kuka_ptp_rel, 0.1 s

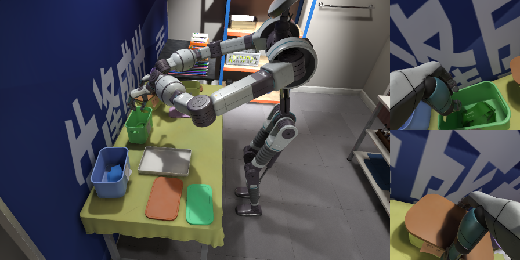R joints 71 35 -71 81 28 -75 73, 845 -224 156, 2 -5 -100, 91 -42 4, 119, tips 22 -15 150, 30 138 149, 6 135 152. L joints 81 30 -82 87 31 -71 77, 841 78 217, 12 0 -99, -97 -19 -11, 23, tips 21 -36 153, 30 -79 155, 6 -80 154. Torso joints 548. Base. Camera 384 1386 1125, 6 -78 -63, -100 -9 2

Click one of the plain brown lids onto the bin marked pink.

R: PTP_REL {A1 -0.01, A2 0.04, A3 0.00, A4 0.11, A5 -0.02, A6 -0.05, A7 0.04}
R: GRIP(116.1)
L: PTP_REL {A1 -0.01, A2 0.05, A3 0.00, A4 0.11, A5 -0.02, A6 -0.04, A7 0.04}
L: GRIP(22.4)
